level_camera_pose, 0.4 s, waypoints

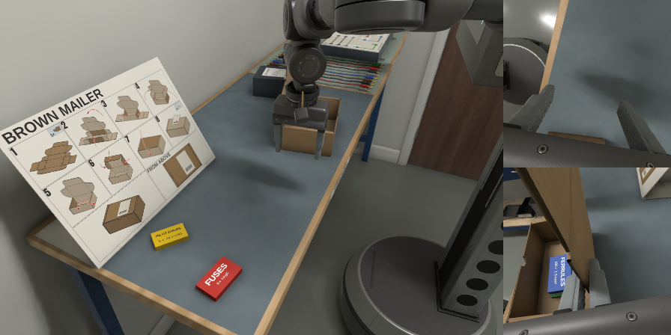R 134 430 1008, -19 57 -80, -97 0 23, 7. L 102 447 660, 1 100 0, -94 1 35, 80. Base. Camera 566, -1 60 80, 100 1 0
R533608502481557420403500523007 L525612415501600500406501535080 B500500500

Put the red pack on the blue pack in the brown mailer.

R533608502481557420403500523000 L509618389501600500410501544080
